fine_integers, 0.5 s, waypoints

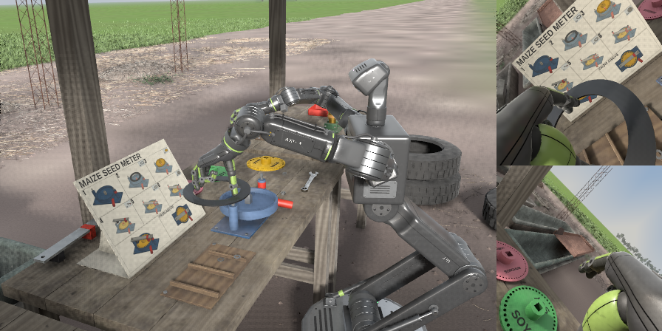R 500 -248 212, 47 -3 -88, 88 12 47, 96, tips 15 -12 123, 23 106 124, 6 106 125, -10 40 66, -21 39 60. L 493 467 250, 1 0 -100, -93 38 -1, 94, tips 16 3 126, 24 -106 124, 6 -105 126, -10 -40 66, -21 -39 60. Base. Camera 296 1534 714, 10 -93 -35, -99 -10 -2
50026,-24825,21238,18170,20259,4226,9600,1511,-1230,12299,2323,10555,12428,613,10635,12531,-998,3993,6606,-2149,3941,5964,49292,46715,25044,-17487,26007,-168,9361,1595,285,12556,2365,-10634,12405,639,-10519,12560,-972,-4030,6649,-2099,-3906,5998,0,0,0

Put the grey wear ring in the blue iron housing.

49979,-24855,21257,18164,20250,4249,9600,1492,-1200,12307,2310,10568,12423,619,10636,12531,-996,3948,6659,-2125,3951,5959,45033,35976,29034,-16979,26377,-126,9600,1938,4129,10705,2565,-11589,11954,418,-13695,11288,-1025,-4033,6629,-2069,-3910,6006,-1,0,0
